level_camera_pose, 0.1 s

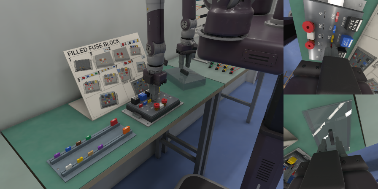R 236 463 1142, 0 100 -1, 89 0 45, 32. L 57 498 868, 0 100 0, -72 -1 69, 4. Base. Camera 554, 0 49 87, 100 -1 0
R559616536500600499589500545032 L514624467500600500428499569004 B500500500

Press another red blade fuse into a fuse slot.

L514626467500600501428499569000
